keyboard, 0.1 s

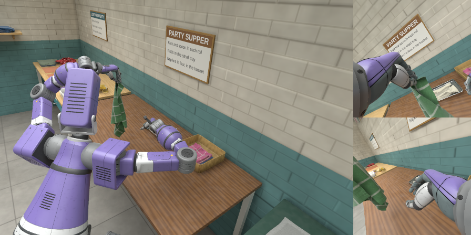R -161 715 1206, -68 65 36, 39 -9 92, 25, tips 15 27 124, 21 67 126, 4 67 125, -13 68 122. L -321 440 1276, 36 87 34, -64 50 -58, 0, tips 14 -38 124, 22 -48 125, 3 -48 126, -12 -47 121. Base. Camera 937, 3 46 89, 100 -7 0

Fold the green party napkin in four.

R> a10 r1 s1 e3 j1
